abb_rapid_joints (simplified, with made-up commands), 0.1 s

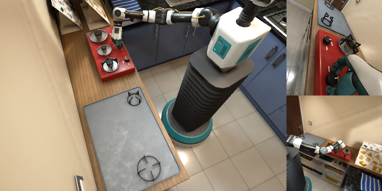R joints 29 60 55 86 -90 -76, 405 -601 998, 0 0 -100, 66 75 0, 39, tips 16 20 124, 24 74 126, 6 74 125, -10 41 62, -21 40 57. Torso joints 442. Base. Camera 786 341 1975, -26 -41 -87, -84 53 0
MoveAbsJ [29.4,59.9,55.1,85.8,-90.5,-75.7], v10, fine, tool0;
g_MoveTo 39.0;
Set_thumb [15.6,19.8,124.4];
Set_index [24.1,73.9,125.5];
Set_middle [6.4,73.8,125.2];
Set_ring [-9.8,40.7,61.6];
Set_little [-21.4,39.6,56.9];
Set_torso [442.5];
Set_base [0.0,0.0,0.0];

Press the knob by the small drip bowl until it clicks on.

g_MoveTo 38.8;
Set_thumb [15.4,20.1,124.4];
Set_index [24.1,74.5,125.5];
Set_middle [6.4,73.9,125.2];
Set_ring [-9.8,41.0,65.4];
Set_little [-21.3,39.3,60.0];
Set_base [-0.1,0.0,0.0];
